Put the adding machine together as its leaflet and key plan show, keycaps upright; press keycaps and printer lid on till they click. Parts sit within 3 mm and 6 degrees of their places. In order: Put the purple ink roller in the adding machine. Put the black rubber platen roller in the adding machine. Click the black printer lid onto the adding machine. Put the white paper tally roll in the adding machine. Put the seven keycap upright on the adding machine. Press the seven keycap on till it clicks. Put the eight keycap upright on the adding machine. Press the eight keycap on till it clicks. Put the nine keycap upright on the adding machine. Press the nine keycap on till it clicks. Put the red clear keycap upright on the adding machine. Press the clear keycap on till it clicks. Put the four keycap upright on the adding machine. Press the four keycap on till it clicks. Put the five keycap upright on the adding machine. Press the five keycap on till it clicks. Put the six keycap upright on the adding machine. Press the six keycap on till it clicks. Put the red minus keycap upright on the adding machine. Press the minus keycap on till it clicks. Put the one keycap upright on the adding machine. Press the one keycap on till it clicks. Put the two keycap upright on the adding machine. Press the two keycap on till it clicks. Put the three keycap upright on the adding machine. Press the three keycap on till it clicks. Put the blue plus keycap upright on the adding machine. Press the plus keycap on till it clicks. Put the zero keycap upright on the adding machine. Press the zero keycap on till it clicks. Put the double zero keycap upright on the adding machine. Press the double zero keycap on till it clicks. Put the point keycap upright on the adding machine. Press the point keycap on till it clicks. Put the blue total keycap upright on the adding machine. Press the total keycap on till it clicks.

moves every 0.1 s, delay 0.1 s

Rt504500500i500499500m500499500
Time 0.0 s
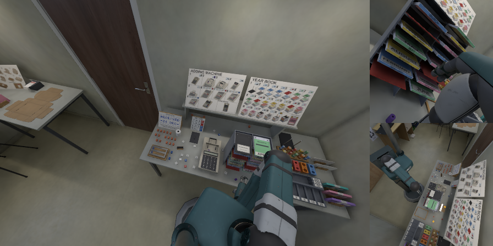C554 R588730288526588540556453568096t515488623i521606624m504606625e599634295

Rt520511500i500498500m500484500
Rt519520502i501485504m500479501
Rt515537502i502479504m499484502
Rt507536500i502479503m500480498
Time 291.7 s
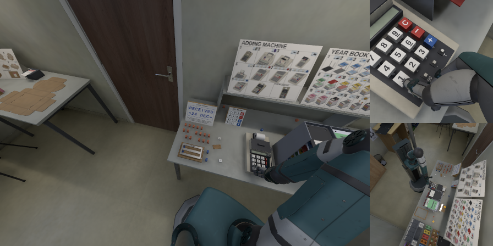C554 R605700300458583536584551481000t554544617i521548621m505537605e591555272

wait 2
R498500499t507500497
R497500498
R497500499t507500497
Rt506501498
R500500502
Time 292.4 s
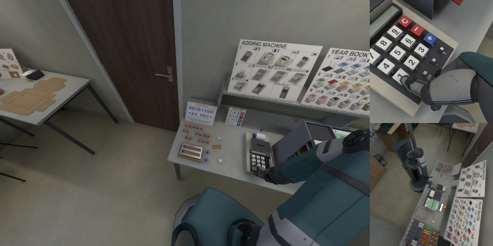C554 R604700299458583536584551482000t561544614i521548621m505537605e591555272

R501500503500501500500t502501499
hold
R500500500500500500500
R500500499
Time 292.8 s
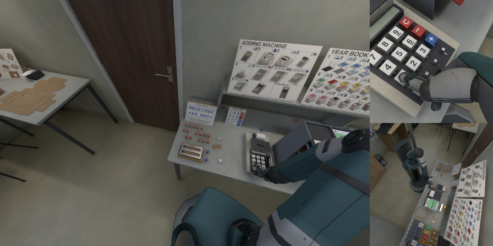C554 R605700300458583537584551481000t564545613i521548621m505537605e591555272

R500500498
hold
hold
hold
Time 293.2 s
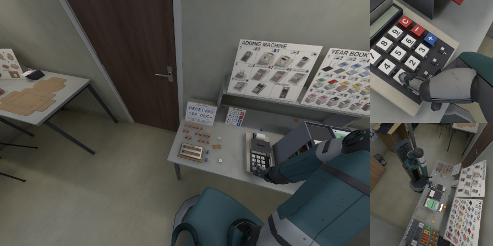C554 R604700300458583536584551481000t564545613i521548621m505537605e591555272

R501490500
R502482502
R505483507
R507492512500499500500
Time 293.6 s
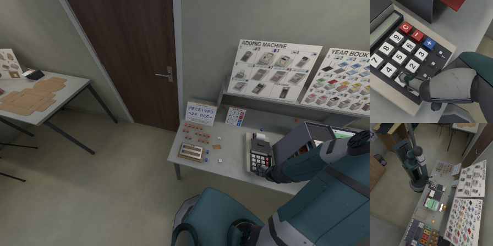C554 R606695301458583537584551481000t564545613i521548621m505537605e588551269

R507501512
R503507506
R501509502
R500508500
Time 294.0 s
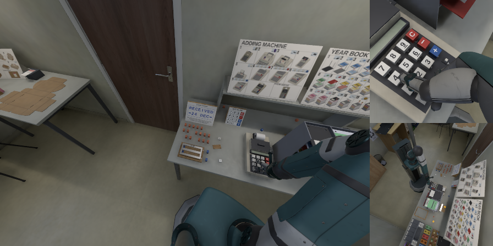C554 R607696304457583536584551482000t564545613i521548621m505537605e589553270

R500507500
R500507500
R500507500
R499507500
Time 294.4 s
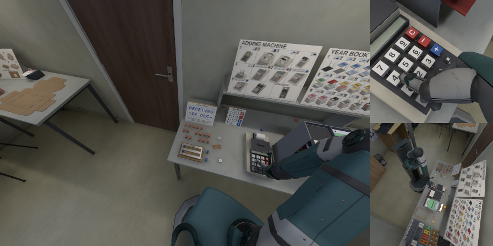C554 R608698304458583536584551482000t564545613i520542618m505537605e590555272

R498506500
hold
hold
R495492503499500501500
R491480509499500502500
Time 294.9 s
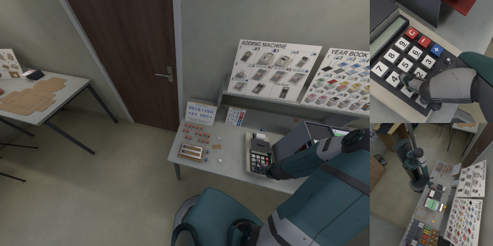C554 R608698304458583536584551482000t564545613i520541618m505537605e590554272

R483474526498501505500
R473477542496502507500
R466488553496502507500
R462500555497502506500
